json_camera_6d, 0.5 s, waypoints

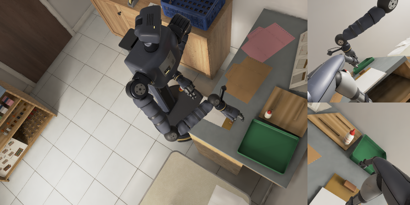R 498 81 1578, 30 37 88, 84 34 -43, 96, tips 15 -11 123, 24 104 125, 6 105 125, -10 40 66, -21 39 59. L 254 -48 1704, 60 75 30, -21 -21 95, 96, tips 15 12 123, 24 -103 125, 6 -105 125, -10 -40 66, -22 -39 59. Base. Camera 2454, -25 -35 -90
{"right": {"position": [0.498, 0.081, 1.578], "rotation": [0.459, -0.863, 0.211, 0.838, 0.341, -0.426], "gripper": 0.096, "thumb": [0.015, -0.011, 0.123], "index": [0.024, 0.104, 0.125], "middle": [0.006, 0.105, 0.125], "ring": [-0.010, 0.040, 0.066], "little": [-0.021, 0.039, 0.059]}, "left": {"position": [0.254, -0.048, 1.704], "rotation": [-0.775, 0.631, -0.033, -0.212, -0.210, 0.955], "gripper": 0.096, "thumb": [0.015, 0.012, 0.123], "index": [0.024, -0.103, 0.125], "middle": [0.006, -0.105, 0.125], "ring": [-0.010, -0.040, 0.066], "little": [-0.022, -0.039, 0.059]}, "base": [0.000, 0.000, 0.000]}

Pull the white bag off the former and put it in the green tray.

{"right": {"position": [0.499, 0.096, 1.589], "rotation": [0.496, -0.846, 0.194, 0.817, 0.379, -0.434], "gripper": 0.055, "thumb": [0.015, 0.014, 0.124], "index": [0.024, 0.081, 0.126], "middle": [0.006, 0.081, 0.125], "ring": [-0.010, 0.041, 0.066], "little": [-0.021, 0.039, 0.059]}, "left": {"position": [0.303, -0.016, 1.746], "rotation": [-0.807, 0.590, -0.013, -0.059, -0.059, 0.997], "gripper": 0.059, "thumb": [0.015, -0.009, 0.124], "index": [0.024, -0.081, 0.126], "middle": [0.006, -0.081, 0.125], "ring": [-0.010, -0.040, 0.065], "little": [-0.021, -0.039, 0.060]}, "base": [0.000, 0.000, 0.000]}
